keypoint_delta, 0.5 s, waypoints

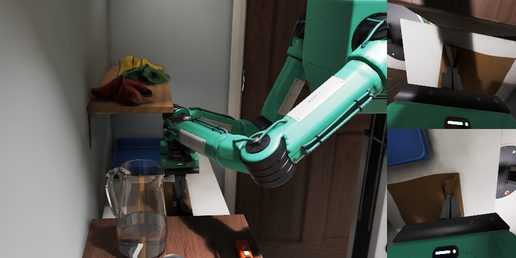R -36 568 1301, 5 100 1, 99 -5 10, 2. L -26 568 1169, 4 100 1, -99 4 -10, 2. Base. Camera 618, 1 30 96, 100 -2 0

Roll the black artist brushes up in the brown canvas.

R470505497527500502535492504 L469506497528500502536492503 B500500500
